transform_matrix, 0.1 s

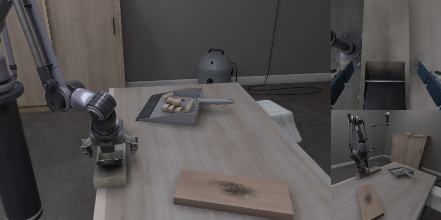R 335 -144 751, 0 53 -85, 100 0 0, 104. Camera 399 -857 1218, 11 89 -43, 99 -12 0
matrix: 0.001 1.000 0.002 0.335 0.850 -0.002 0.527 -0.144 0.527 0.001 -0.850 0.751; gripper: 0.104

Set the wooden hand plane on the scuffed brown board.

matrix: 0.001 1.000 0.002 0.335 0.850 -0.002 0.527 -0.145 0.527 0.001 -0.850 0.751; gripper: 0.064
